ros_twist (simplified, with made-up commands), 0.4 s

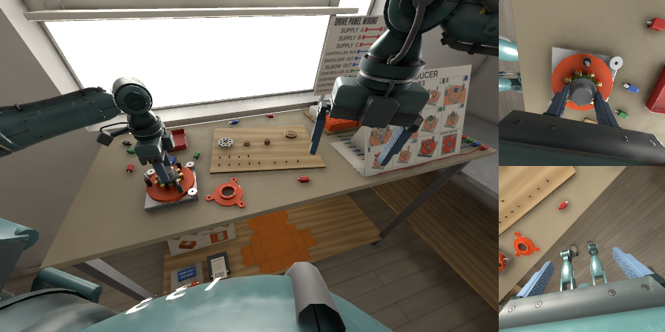R 408 -86 219, 0 0 -100, 0 -100 0, 110. L 394 338 76, 0 0 -100, 89 46 0, 46. Base. Camera 109 22 427, 71 19 -68, 26 -97 0

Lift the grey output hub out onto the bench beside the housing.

right_twist: {linear: {x: 0.000, y: 0.000, z: 0.000}, angular: {x: 0.00, y: 0.00, z: 0.00}}
right_gripper: {position: 0.110}
left_twist: {linear: {x: 0.000, y: 0.000, z: 0.001}, angular: {x: 0.00, y: 0.00, z: 0.00}}
left_gripper: {position: 0.029}
cmd_vel: {linear: {x: 0.000, y: 0.000}, angular: {z: 0.000}}
